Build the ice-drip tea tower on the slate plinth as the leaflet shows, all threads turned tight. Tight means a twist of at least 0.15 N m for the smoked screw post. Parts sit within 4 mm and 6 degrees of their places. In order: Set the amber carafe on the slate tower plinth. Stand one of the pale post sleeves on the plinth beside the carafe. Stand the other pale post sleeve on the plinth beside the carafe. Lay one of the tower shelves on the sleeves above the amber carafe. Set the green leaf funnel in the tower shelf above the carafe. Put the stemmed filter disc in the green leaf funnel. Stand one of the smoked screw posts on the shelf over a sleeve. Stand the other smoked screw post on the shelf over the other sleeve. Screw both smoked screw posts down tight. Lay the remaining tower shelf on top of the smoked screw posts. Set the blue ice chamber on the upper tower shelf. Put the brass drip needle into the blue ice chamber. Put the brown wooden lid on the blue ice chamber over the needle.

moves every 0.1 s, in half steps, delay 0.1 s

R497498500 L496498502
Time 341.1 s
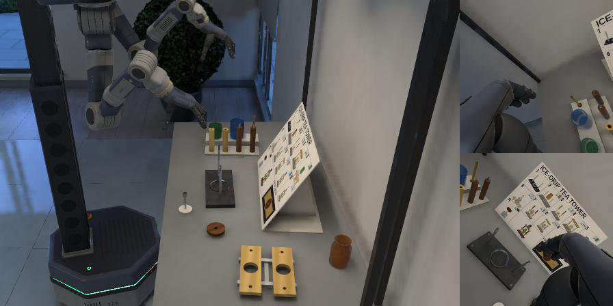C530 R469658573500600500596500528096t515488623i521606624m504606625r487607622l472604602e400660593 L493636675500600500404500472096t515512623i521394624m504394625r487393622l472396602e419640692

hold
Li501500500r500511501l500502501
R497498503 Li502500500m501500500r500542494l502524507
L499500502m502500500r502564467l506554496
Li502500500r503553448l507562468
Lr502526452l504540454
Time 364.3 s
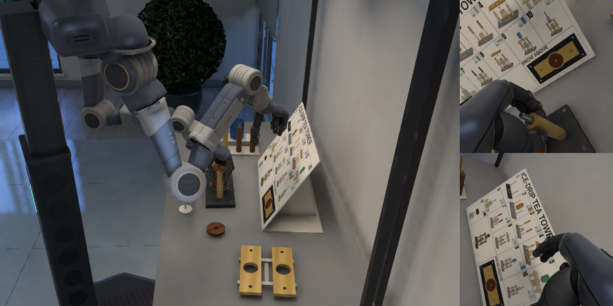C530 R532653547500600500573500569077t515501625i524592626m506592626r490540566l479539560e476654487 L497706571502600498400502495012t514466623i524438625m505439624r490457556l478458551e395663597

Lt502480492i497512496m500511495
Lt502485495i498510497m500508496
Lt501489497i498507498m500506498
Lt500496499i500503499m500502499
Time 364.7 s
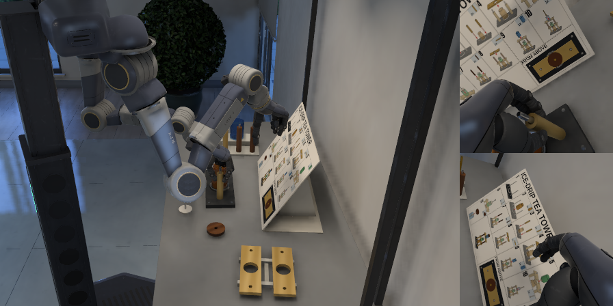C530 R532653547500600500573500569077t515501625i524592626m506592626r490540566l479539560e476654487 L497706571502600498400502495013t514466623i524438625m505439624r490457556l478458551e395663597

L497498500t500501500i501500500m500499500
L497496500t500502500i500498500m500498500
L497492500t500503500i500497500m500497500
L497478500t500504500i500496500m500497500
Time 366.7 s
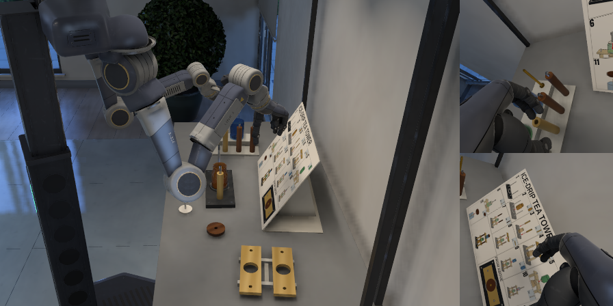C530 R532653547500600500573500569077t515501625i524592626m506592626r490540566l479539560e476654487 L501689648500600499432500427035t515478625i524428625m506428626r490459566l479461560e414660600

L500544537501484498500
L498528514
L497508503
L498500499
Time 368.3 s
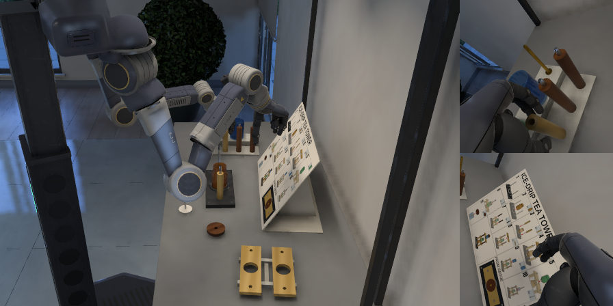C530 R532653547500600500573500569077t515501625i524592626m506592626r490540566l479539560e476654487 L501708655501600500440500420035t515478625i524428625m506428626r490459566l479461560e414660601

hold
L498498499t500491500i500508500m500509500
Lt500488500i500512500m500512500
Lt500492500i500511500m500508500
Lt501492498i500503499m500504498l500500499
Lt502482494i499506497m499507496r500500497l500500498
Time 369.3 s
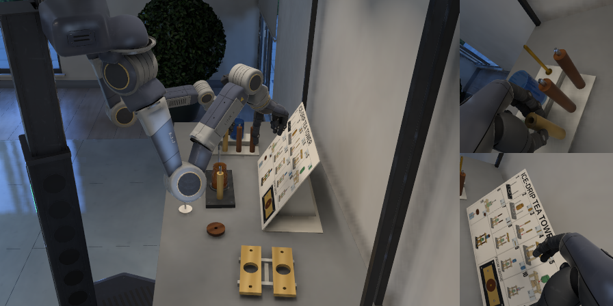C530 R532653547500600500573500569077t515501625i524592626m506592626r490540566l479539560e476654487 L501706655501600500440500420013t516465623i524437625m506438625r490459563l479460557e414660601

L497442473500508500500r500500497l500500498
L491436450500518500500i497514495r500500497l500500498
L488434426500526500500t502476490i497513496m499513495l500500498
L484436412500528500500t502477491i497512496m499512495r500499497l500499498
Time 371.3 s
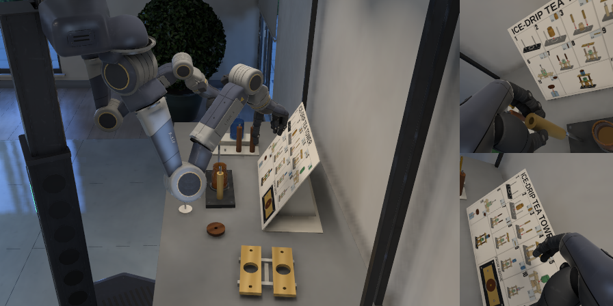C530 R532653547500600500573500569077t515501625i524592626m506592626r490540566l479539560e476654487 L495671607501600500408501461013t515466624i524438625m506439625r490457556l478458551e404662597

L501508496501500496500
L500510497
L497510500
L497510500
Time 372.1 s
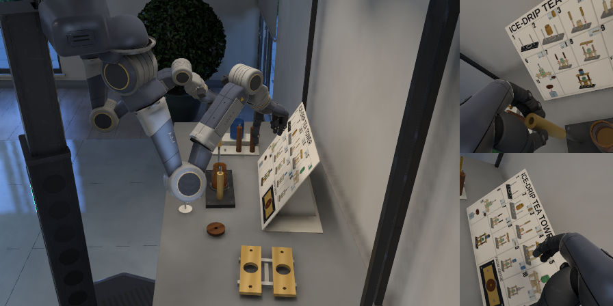C530 R532653547500600500573500569077t515501625i524592626m506592626r490540566l479539560e476654487 L495675606503600501408503461013t515466624i524438625m506439625r490457556l478458551e401663597

L497504500
hold
hold
L497520500
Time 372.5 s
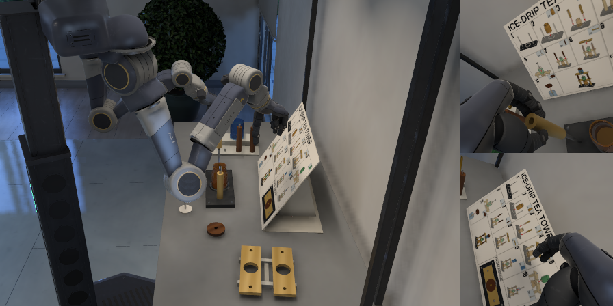C530 R532653547500600500573500569077t515501625i524592626m506592626r490540566l479539560e476654487 L495676606503600501408503461013t515466624i524438625m506439625r490457556l478458551e400663597

L497544500
L497560500
L497568500
L497574500
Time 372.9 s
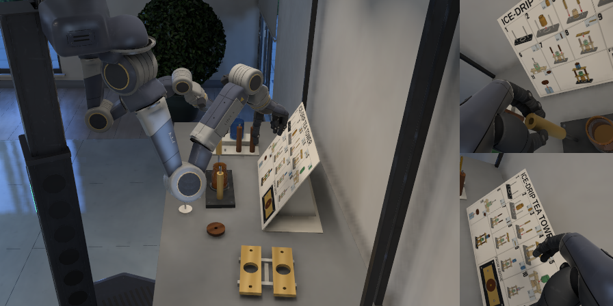C530 R532653547500600500573500569077t515501625i524592626m506592626r490540566l479539560e476654487 L495687606503600501408503461013t515466624i524438625m506439625r490457556l478458551e395663596

L497572500
L497564500
L497552500
L497538500t500479491i498512496m500511495
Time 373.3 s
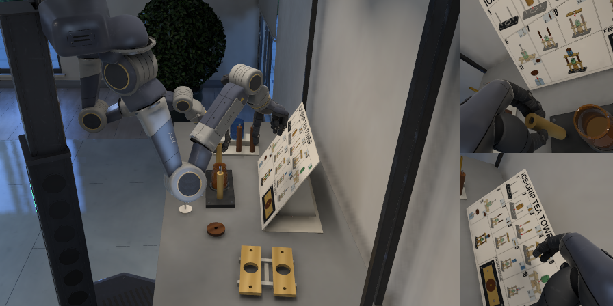C530 R532653547500600500573500569077t515501625i524592626m506592626r490540566l479539560e476654487 L495703606503600500408503461013t515466624i524437625m506439625r490457556l478458551e391663596

L497524500
L497512500
Lt501478491
Lt502477491i498513496m499512495
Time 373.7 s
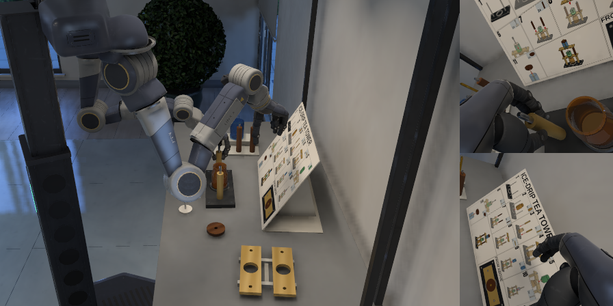C530 R532653547500600500573500569077t515501625i524592626m506592626r490540566l479539560e476654487 L495706606503600501408503461013t514466623i524438625m506438625r490457556l478458551e391663596

Lt502476490i498513495
Lt501482494i498510497m500509496
Lt500494498i499503499m501503499
L497498500t500501500i500499500m501499500
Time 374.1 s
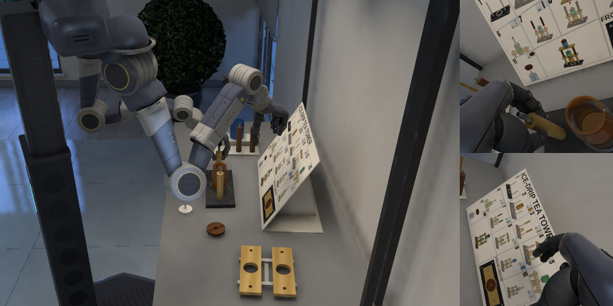C530 R532653547500600500573500569077t515501625i524592626m506592626r490540566l479539560e476654487 L495706606503600501408503461014t515466623i524437625m506438625r490457556l478458551e391663596

L497496500t500502500i500498500m500498500
L497492500t500503500i500497500m500497500
L497482500t500504500i500496500m500496500
L498468499t500509500i500492500m500492500r500500503l501502502
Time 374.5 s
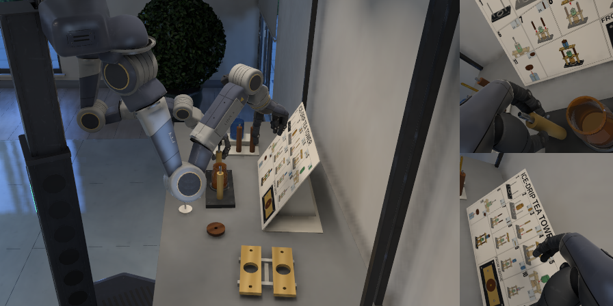C530 R532653547500600500573500569077t515501625i524592626m506592626r490540566l479539560e476654487 L495704606503600501408503461020t515469624i524433625m506435625r490457556l478458551e391663596

L500454500t500508501r500501504l500501502
L500444500t500506501i500497500r500502507l501502506
L497434500r500501504l500501503
L497428500r500500504
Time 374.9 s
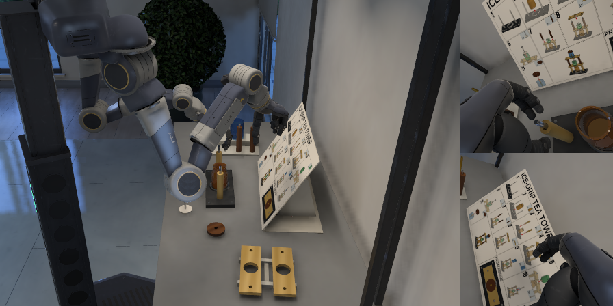C530 R532653547500600500573500569077t515501625i524592626m506592626r490540566l479539560e476654487 L495693606503600501408503461035t514477624i524428625m506428625r490459562l478460556e393663596

L497434500t501501500r500500502l500500502
L498446499r500500502
L498470499r500500502
L499490502r500500502l501500502
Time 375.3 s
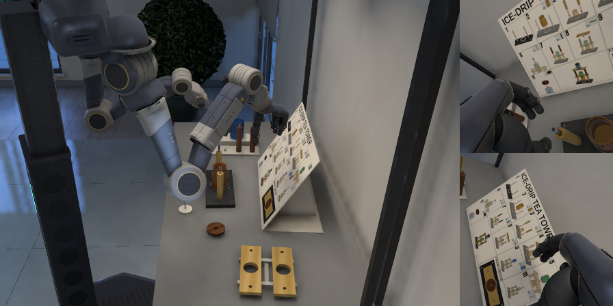C530 R532653547500600500573500569077t515501625i524592626m506592626r490540566l479539560e476654487 L495681606503600501408503461035t515478625i524428625m506428625r490459564l478460558e397663597

hold
Lr500501501
B500500499
B499504492
L498500499 B497511478
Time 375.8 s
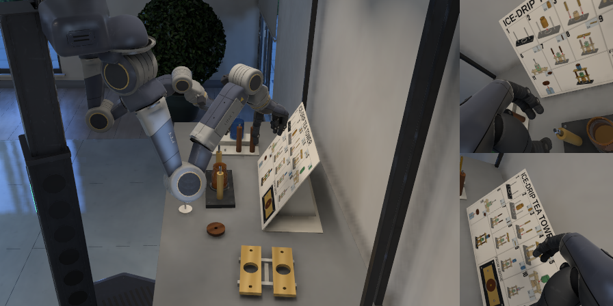C530 R532653547500600500573500568077t515501625i524592626m506592626r490540566l479539560e475654486 L495681606503600501408503461035t515478624i524428625m506428625r490460566l479461559e398663597

B495519462
B493525448
B492530439
B492532434
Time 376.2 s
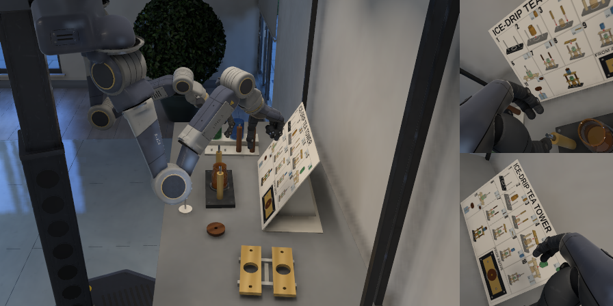C530 R526653537500600500581500558077t515501625i524592626m506592626r490540566l479539560e459654484 L497681600503600500404503473035t515478624i524428625m506428625r490460566l479461559e399663605

B492533432
B492532434
B493528441
B494523452
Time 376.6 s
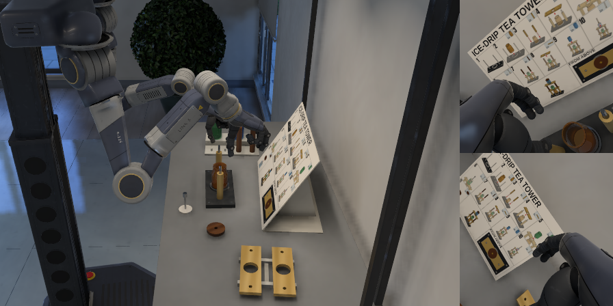C530 R513653524500600500591500541077t515501625i524592626m506592626r490540566l479539560e438654485 L498681591503600499400503493035t515478624i524428625m506428625r490460566l479461559e403663616

B495517465
B497509480
hold
hold
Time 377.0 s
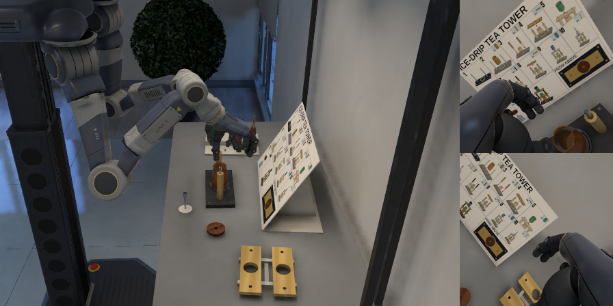C530 R506652519501600500595499532077t515501625i524592626m506592626r490540566l479539560e430654487 L497681588503600499400503503035t515478624i524428625m506428625r490460566l479461559e405663619

hold
hold
hold
hold
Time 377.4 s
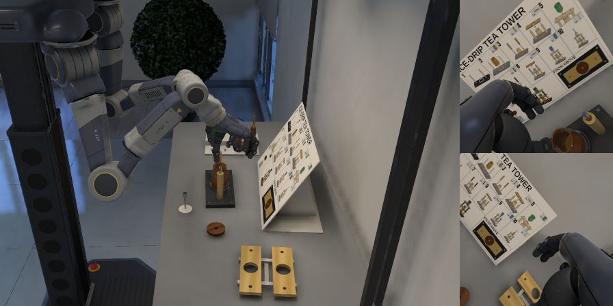C530 R507653518500600500595500532077t515501625i524592626m506592626r490540566l479539560e431654486 L498681587503600499400503502035t515478624i524428625m506428625r490460566l479461559e405663619

hold
hold
R503524487500504500500t500503500i500498500m500498500 L498506530500504500500t500503500i500497500m500497500
R510550474500510500500t500506500m500497499l500500499 L494512564500510500500t500512500i500488500m500488500
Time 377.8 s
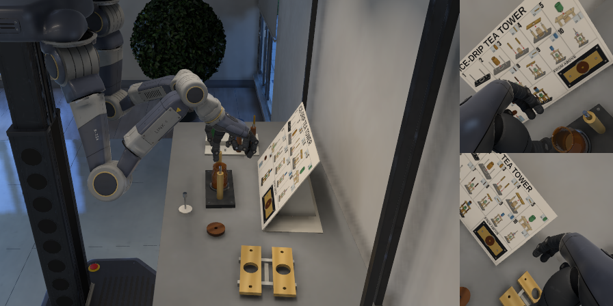C530 R507653518501600500595499532076t515501625i524592626m506592626r490540566l479539560e429655487 L498682588503600499400503503035t515478625i524428625m506428625r490460566l479461559e404663619

R512570465500512500500t500502500m500498500 L492516588500512500500t500516500i500484500m500484500
R516582458498514499500t500508500i500496500m500496499r500500499 L490520603500514500500
R518592452498518499500t500499500i499500500m500501500r500500501 L489524613500516500500
R518596449500518500500i500501500m500501500 L491524617502518501500
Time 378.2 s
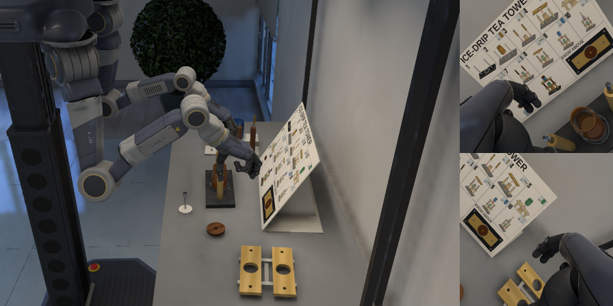C530 R510670509500600500598500522067t515507625i524589626m506589625r490540565l479539559e419659495 L496686608502600499401503513066t515493625i524413625m506413625r490460566l479461559e396662620

R519598448500518500500i500502500r500500501l500500501 L492524618502518501500
R520598446498518499500 L491524617502518501500
R519598448498518499500 L491524617502518501500
R518596449498518499500e497500497 L490524618502518501500
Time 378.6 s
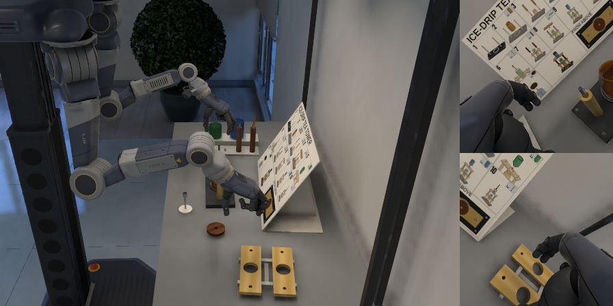C530 R515692498500600500600500509071t515504625i524590626m506590625r490540566l478539560e415661500 L494691634501600499403501526068t515495624i524412625m506412625r490460566l479461559e402663618

R517588454498518499500 L490524618502518501500
R517578459498516499500 L491524617502518501500
R514564469498512499500 L492524607502516501500
R507550480 L492522594502514501500
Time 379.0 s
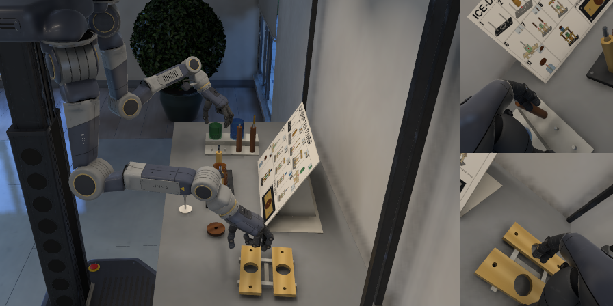C530 R519711488499600500600501496071t515504625i524590626m506590625r490540566l478539560e416660498 L493697660500600499408501538068t515495624i524412625m506412625r490460566l479461559e419661622

R501526490500504497500 L492524576503512500500
R498506496 L494524553501508498500
L495514527
hold
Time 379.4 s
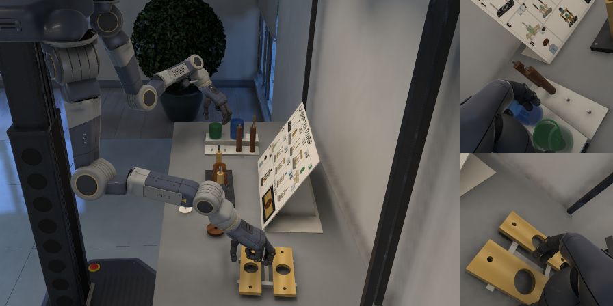C530 R520716486500600500600500494071t515504625i524590626m506590625r490540566l478539560e417660498 L492702675500600499411501546068t515495624i524412625m506412625r490460566l479461559e426658629

hold
L500500497502500501500
hold
hold
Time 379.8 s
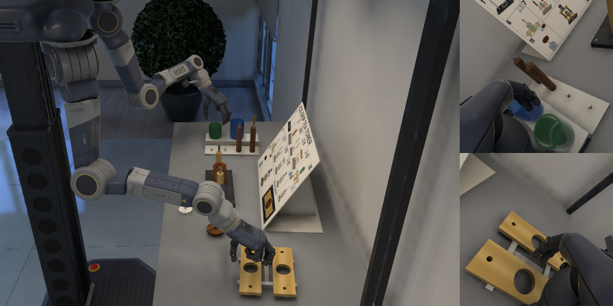C530 R520716486500600500600500494071t515504625i524590626m506590625r490540566l478539560e417660498 L492703675500600500411500546068t515495624i524412625m506412625r490460566l479461559e426658629

hold
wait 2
R501500498
hold
R498498499
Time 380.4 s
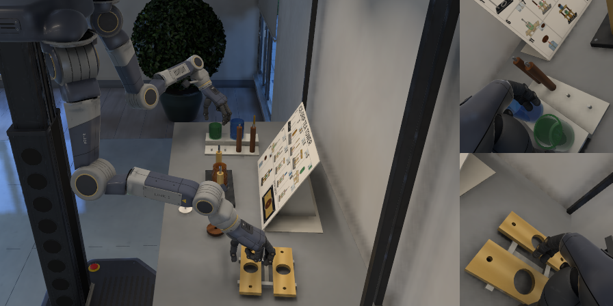C530 R520717486500600500600500494071t515504625i524590626m506590625r490540566l478539560e417660497 L492703675500600500411500546068t515495624i524412625m506412625r490460566l479461559e426658629

hold
L497498500
R499508502
R499522502
R499530502
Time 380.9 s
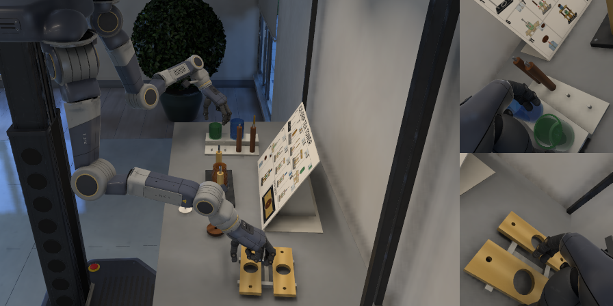C530 R520718486500600500600500494071t515504625i524590626m506590625r490540566l478539560e417660497 L492703675500600500411500546068t515495624i524412625m506412625r490460566l479461559e426658629

R500532500
R498524499
hold
hold
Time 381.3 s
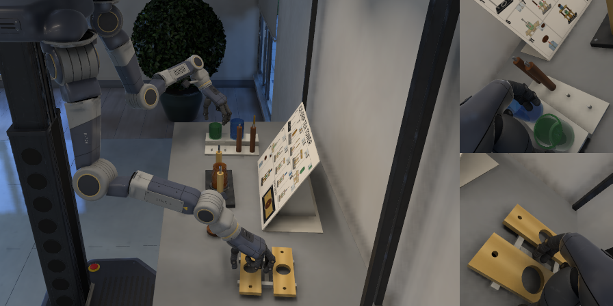C530 R520724486500600500600500494071t515504625i524590626m506590625r490540566l478539560e418660497 L492703675500600500411500546068t515495624i524412625m506412625r490460566l479461559e426658629

hold
Rt500508500i500492500m500492500
Rt500512500i500489500m500488500
Ri500489500m500488500
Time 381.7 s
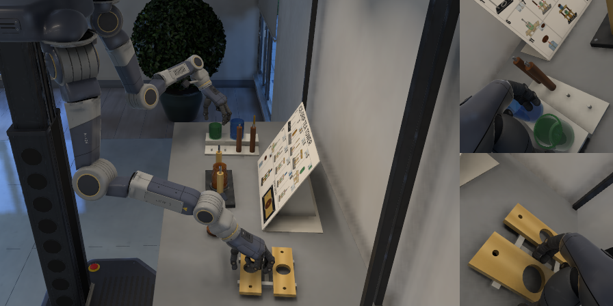C530 R520724486500600500600500494059t515510625i524584626m506584625r490540566l478539560e418660497 L492703675500600500411500546068t515495624i524412625m506412625r490460566l479461559e426658629

Rt500502500i500499500m500499500
Rt500513499i499496500m500495499r500501498l501501498
Rt501526496i499490499m500490498r500500497l501500497
Rt502531493i499486498m499486496
Ri499485498m499485496r500500497l501500497
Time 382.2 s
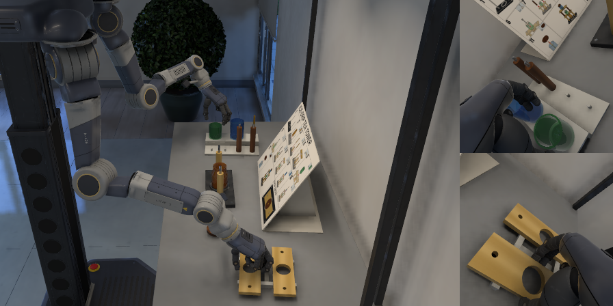C530 R520724486500600500600500494053t515514625i523582626m507582625r490540564l479539558e418660497 L492703675500600500411500546068t515495624i524412625m506412625r490460566l479461559e426658629

R499488502t503531492i499482497m499481495r500500497
R499468502m500482496l501500497
R496448507500498500500r500500497l500500498
R493430520
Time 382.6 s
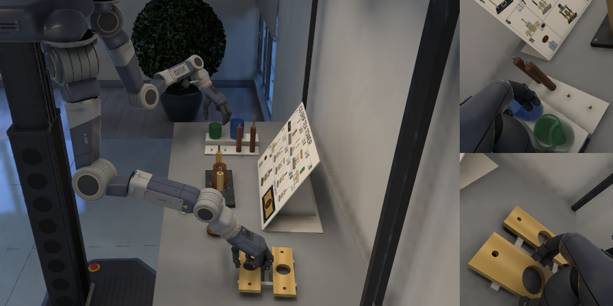C530 R520719486500600500600500494052t515514624i524581625m506581625r490540561l479539555e417660498 L492703675500600500411500546068t515495624i524412625m506412625r490460566l479461559e426658629

R487422545500498500500t502530493i499484498m499484496r500501497l500500498
R483420571t502529494i499485498m499485497r500501497l500501498
R478428592500496500500t501527494i499486498m499486497
R476440604t501526495i499487498l500501499
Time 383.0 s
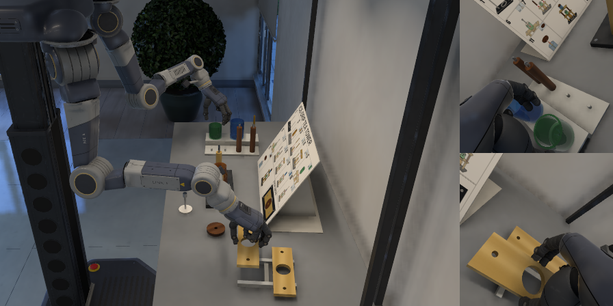C530 R517703498501600500600499495052t515514624i524581625m506581625r490541558l479540552e413662504 L492703675500600500411500546068t515495624i524412625m506412625r490460566l479461559e426658629

R473454610500496503500t501525495m500487497r499501499l500501499
R472462614e499500504
R472468617500496500500t501524496i499488499l500501499e504500498
R472472617r500502499e514498493
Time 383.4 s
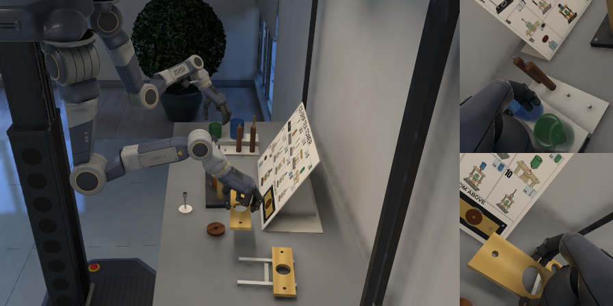C530 R512693523500600499600500498052t515513624i524581625m507581625r490541557l478541551e412662506 L492703675500600500411500546068t515495624i524412625m506412625r490460566l479461559e426658629

R472474617500496500500e530496487
R474472615t502526495i499487498e550494482
R472472617503496500500t502528494m499486497e567490484
R472474617t502530494i499486498m499485497
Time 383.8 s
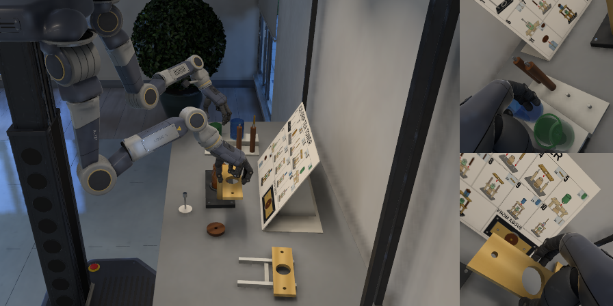C530 R506687549500600499600500501052t515513624i524580625m507581625r490543556l478542551e422661504 L492703675500600500411500546068t515495624i524412625m506412625r490460566l479461559e426658629

R472476614502498501500t503531493i499485498m499484496
R471478615500496500500
R473488610500496500500m500485496
R477502597
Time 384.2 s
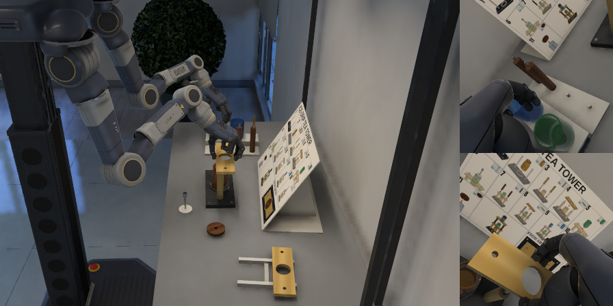C530 R500682575501600499600499503052t515513624i524580625m506580625r490543556l478542551e440656509 L492703675500600500411500546068t515495624i524412625m506412625r490460566l479461559e426658629

R481518571503498500500t502530494
R487530539
R494528516t502528494i498486498m499486497
R496514505500498500500
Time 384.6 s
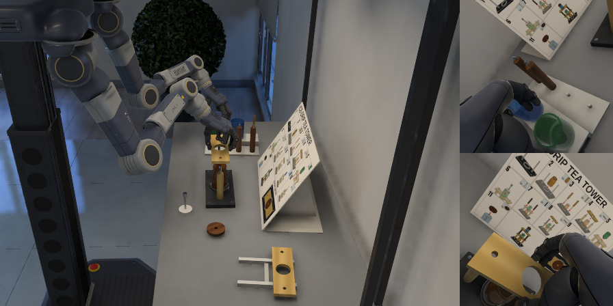C530 R497687589500600499600500504052t516513624i524580625m507580625r490543556l478542551e444654515 L492703675500600500411500546068t515495624i524412625m506412625r490460566l479461559e426658629

Rt502526495i499487498m499487497
hold
Rt501526495
R500500497e507496495 L498500499
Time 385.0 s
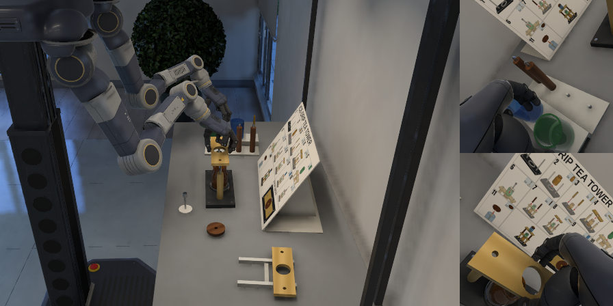C530 R497688589500600499600500505052t516513624i524580625m506580625r490543556l478542551e444654515 L492703675500600500411500546068t515495624i524412625m506412625r490460566l479461559e426658629

L498506499
R500500497 L497508500
R498502499 L496510502
R498502499498500499500 L497510503
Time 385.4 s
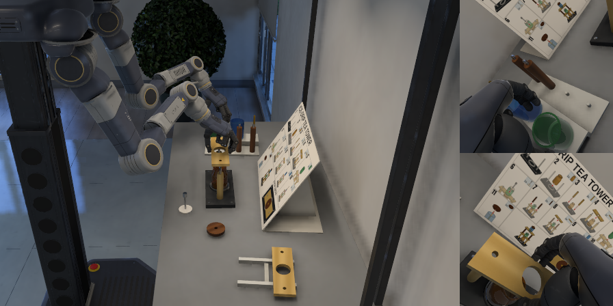C530 R497689589500600499600500505052t515513624i524580625m506580625r490543556l478542551e444654515 L491705675500600500411500546068t515495624i524412625m506412625r490460566l479461559e426658629

R498502499 L499508502
R501502498 L498508499
R500502497500498500500 L497510497
R497502497 L497510497
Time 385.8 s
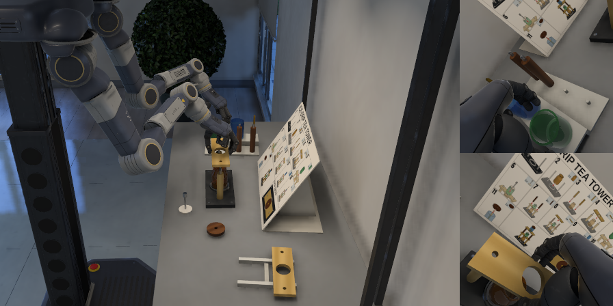C530 R497690589501600498600499505052t515513624i524580625m506580625r490543556l478542551e444654515 L491707676500600500411500546068t515495624i524412625m506412625r490460566l479461559e426658629

R497504497 L498508499
R498504499 L498508499
R498504499 L498510499
L498510499
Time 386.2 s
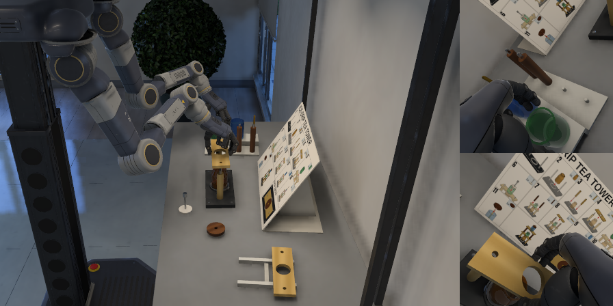C530 R497691589501600498600499506052t515513624i524580625m506580625r490543556l478542551e444654515 L491710676500600500411500546068t515495624i524412625m506412625r490460566l479461559e426658629

R498502499 L498508499
R498504499 L498508499
R497504497 L498510499
R497504497 L498510499
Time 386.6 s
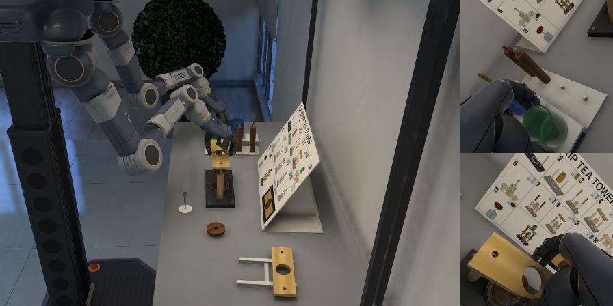C530 R497692589501600498600499506052t515513624i524580625m506580625r490543556l478542551e444654515 L491712676500600500411500545068t515495624i524412625m506412625r490460566l479461559e426658629

R498504499 L497506497
R498506499 L497502497
R498508499
R497510497
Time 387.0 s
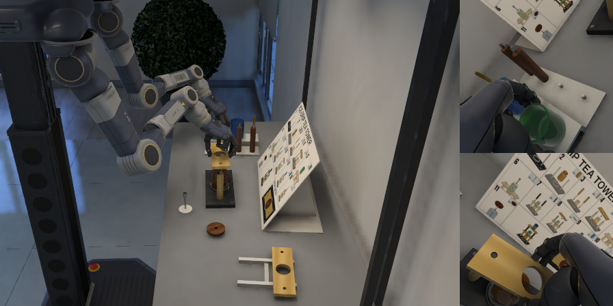C530 R497693589501600498600499506052t515513624i524580625m506580625r490543556l478542551e443654515 L491713676500600500411500546068t515495624i524412625m506412625r490460566l479461559e426658629

R497512497
R500510497
R500508497
R498506499
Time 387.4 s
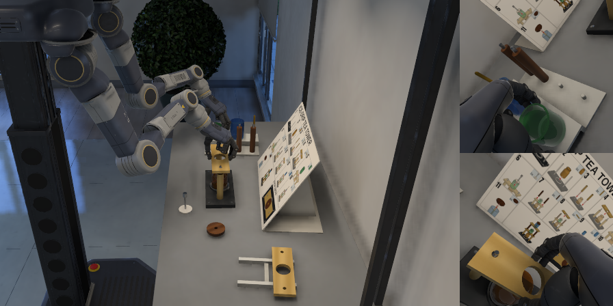C530 R497696589501600498600500506052t515513624i524580625m506580625r490543556l478542551e442655514 L491713676500600500411500546068t515495624i524412625m506412625r490460566l479461559e426658629

R498504499
R498506499
R498508499
R498510499
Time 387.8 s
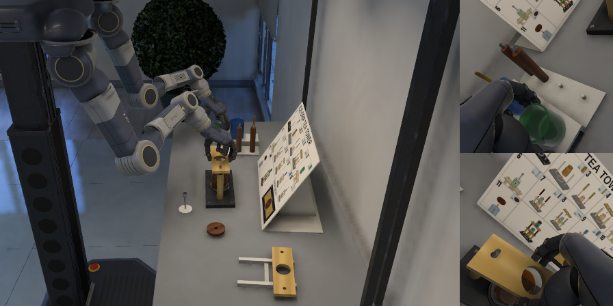C530 R497697589501600498600499506052t515513624i524580625m506580625r490543556l478542551e442655514 L491713676500600500411500546068t515495624i524412625m506412625r490460566l479461559e426658629

R497510497
R498498499t501528494
hold
hold
